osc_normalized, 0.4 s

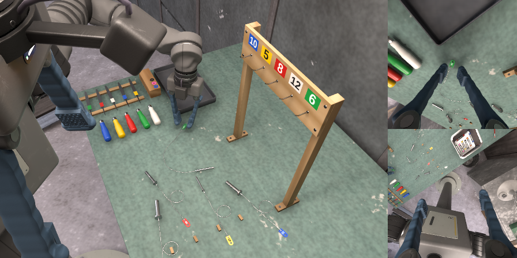R 340 0 1346, 0 0 -100, 41 -91 0, 124. L 228 516 838, 1 -15 -99, 100 5 0, 24. Camera 511 -100 1599, -24 60 -76, 93 37 -1

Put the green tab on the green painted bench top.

[0.000, 0.000, 0.000, 0.000, 0.000, 0.000, -1.00, 0.001, -0.003, 0.466, 0.000, 0.000, 0.000, 0.61]
